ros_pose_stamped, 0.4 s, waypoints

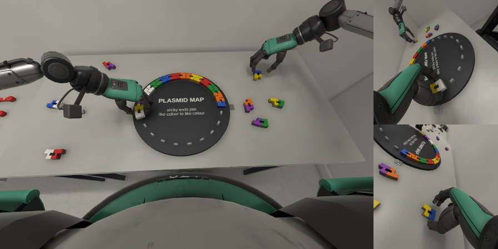R 553 -340 43, 1 0 -100, 23 97 1, 47, tips 15 16 124, 24 78 125, 7 78 125, -10 40 66, -21 40 59. L 357 147 52, 0 0 -100, -22 98 0, 25, tips 15 -27 124, 23 -67 125, 6 -67 125, -10 -42 56, -22 -42 51. Base. Head -2 58. Camera 108 -3 443, 44 -2 -90, -4 -100 0
right_pose: {position: {x: 0.5531, y: -0.3405, z: 0.0431}, orientation: {x: 0.118, y: 0.993, z: 0.002, w: 0.006}}
right_gripper: {position: 0.0470}
right_thumb: {thumb_x: 0.0148, thumb_y: 0.0156, thumb_z: 0.1239}
right_index: {index_x: 0.0239, index_y: 0.0777, index_z: 0.1252}
right_middle: {middle_x: 0.0066, middle_y: 0.0775, middle_z: 0.1253}
right_ring: {ring_x: -0.0098, ring_y: 0.0402, ring_z: 0.0658}
right_little: {little_x: -0.0211, little_y: 0.0395, little_z: 0.0592}
left_pose: {position: {x: 0.3571, y: 0.1475, z: 0.0516}, orientation: {x: -0.110, y: 0.994, z: 0.001, w: 0.002}}
left_gripper: {position: 0.0248}
left_thumb: {thumb_x: 0.0151, thumb_y: -0.0272, thumb_z: 0.1240}
left_index: {index_x: 0.0233, index_y: -0.0668, index_z: 0.1252}
left_middle: {middle_x: 0.0063, middle_y: -0.0672, middle_z: 0.1248}
left_ring: {ring_x: -0.0100, ring_y: -0.0420, ring_z: 0.0561}
left_little: {little_x: -0.0219, little_y: -0.0420, little_z: 0.0505}
base: {forward: 0.0000, left: 0.0000, turn_left: 0.000}
head: {pan: -0.043, tilt: 1.017}

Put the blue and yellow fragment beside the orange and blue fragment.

right_pose: {position: {x: 0.5531, y: -0.3405, z: 0.0371}, orientation: {x: 0.118, y: 0.993, z: 0.002, w: 0.006}}
right_thumb: {thumb_x: 0.0149, thumb_y: 0.0154, thumb_z: 0.1239}
right_index: {index_x: 0.0238, index_y: 0.0775, index_z: 0.1252}
right_middle: {middle_x: 0.0066, middle_y: 0.0776, middle_z: 0.1253}
right_ring: {ring_x: -0.0098, ring_y: 0.0401, ring_z: 0.0657}
right_little: {little_x: -0.0209, little_y: 0.0396, little_z: 0.0592}
left_pose: {position: {x: 0.3592, y: 0.1494, z: 0.0476}, orientation: {x: -0.121, y: 0.993, z: 0.001, w: 0.002}}
left_gripper: {position: 0.0104}
left_thumb: {thumb_x: 0.0169, thumb_y: -0.0479, thumb_z: 0.1173}
left_index: {index_x: 0.0218, index_y: -0.0548, index_z: 0.1213}
left_middle: {middle_x: 0.0055, middle_y: -0.0563, middle_z: 0.1209}
left_ring: {ring_x: -0.0095, ring_y: -0.0408, ring_z: 0.0571}
left_little: {little_x: -0.0213, little_y: -0.0412, little_z: 0.0508}
base: {forward: 0.0004, left: 0.0000, turn_left: 0.000}
